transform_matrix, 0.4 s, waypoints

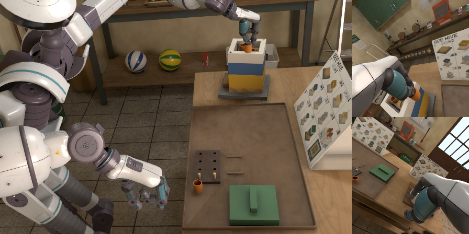R 396 -499 282, -1 0 -100, 99 -13 -1, 21, tips 21 29 153, 23 86 155, 9 55 93. L 818 341 302, 10 3 -99, -90 -43 -11, 0, tips 21 -46 153, 25 -63 154, 9 -56 79. Base. Camera 516 -1236 1054, -3 82 -57, 99 -4 -10
right matrix: 0.127 0.992 -0.007 0.396 0.992 -0.127 -0.003 -0.499 -0.003 -0.006 -1.000 0.282; gripper: 0.021; thumb: 0.021 0.029 0.153; index: 0.023 0.086 0.155; middle: 0.009 0.055 0.093
left matrix: 0.428 -0.898 0.104 0.818 -0.904 -0.427 0.033 0.341 0.015 -0.108 -0.994 0.302; gripper: 0.000; thumb: 0.021 -0.046 0.153; index: 0.025 -0.063 0.154; middle: 0.009 -0.056 0.079
base: 0.000 0.000 0.000

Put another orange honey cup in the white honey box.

right matrix: 0.127 0.992 -0.008 0.396 0.992 -0.127 -0.004 -0.499 -0.005 -0.008 -1.000 0.281
left matrix: 0.481 -0.871 0.096 0.810 -0.876 -0.480 0.040 0.433 0.011 -0.103 -0.995 0.293; thumb: 0.024 -0.058 0.149; index: 0.027 -0.059 0.152
